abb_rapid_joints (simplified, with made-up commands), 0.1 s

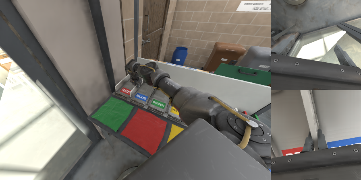R joints 83 16 -117 24 -66 6 -15, 708 -426 42, 15 -26 -95, -87 -50 0, 12. L joints -9 129 18 129 -67 33 146, 355 436 335, 0 0 -100, 0 100 0, 110. Torso joints 798. Base. Head -32 43. Camera 120 -43 644, 62 -38 -68, -52 -85 0
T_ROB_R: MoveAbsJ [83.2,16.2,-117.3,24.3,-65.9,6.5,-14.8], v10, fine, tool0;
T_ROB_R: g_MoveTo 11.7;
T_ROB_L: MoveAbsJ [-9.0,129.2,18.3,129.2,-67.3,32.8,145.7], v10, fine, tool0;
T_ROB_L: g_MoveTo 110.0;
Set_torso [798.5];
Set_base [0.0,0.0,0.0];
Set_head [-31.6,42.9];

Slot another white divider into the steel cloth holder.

T_ROB_R: MoveAbsJ [82.9,15.9,-117.6,23.8,-65.6,6.8,-14.9], v20, fine, tool0;
T_ROB_R: g_MoveTo 33.7;
T_ROB_L: MoveAbsJ [-9.1,129.3,18.4,129.2,-67.3,32.8,145.7], v10, fine, tool0;
Set_head [-31.5,42.9];
